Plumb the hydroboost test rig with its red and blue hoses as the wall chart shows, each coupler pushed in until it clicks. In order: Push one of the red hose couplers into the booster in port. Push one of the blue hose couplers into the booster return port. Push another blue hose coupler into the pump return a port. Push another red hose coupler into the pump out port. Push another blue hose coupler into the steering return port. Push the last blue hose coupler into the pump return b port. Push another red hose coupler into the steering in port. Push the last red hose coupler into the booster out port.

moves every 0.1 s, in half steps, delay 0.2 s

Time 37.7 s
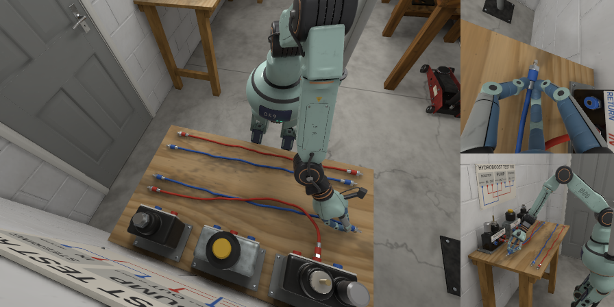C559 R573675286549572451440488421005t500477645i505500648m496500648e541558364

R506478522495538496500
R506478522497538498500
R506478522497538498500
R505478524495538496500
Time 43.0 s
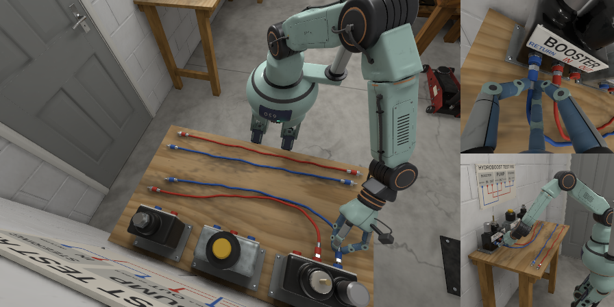C559 R562669272454567441416490553004t500479644i505500648m496501648e568564363

R489502474
R489502474
R489502472
R489502472497502500500i457476447
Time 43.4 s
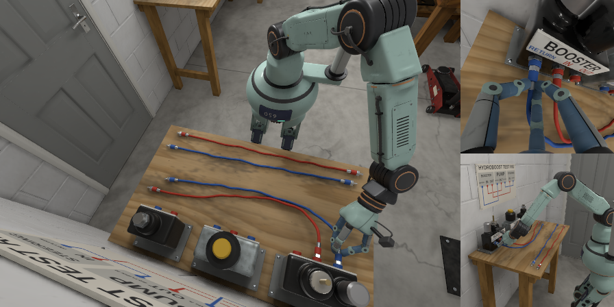C559 R562669270455567441416490553003t500480644i504501648m496501648e567565362

hold
Rm545475446
Rt500530481
hold
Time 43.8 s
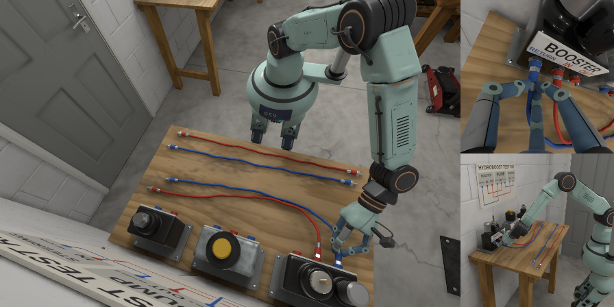C559 R562669270455567441415489552003t500481643i503502648m494502649e567565362

hold
R490504483
R493504490
R495504496
R498504503
hold
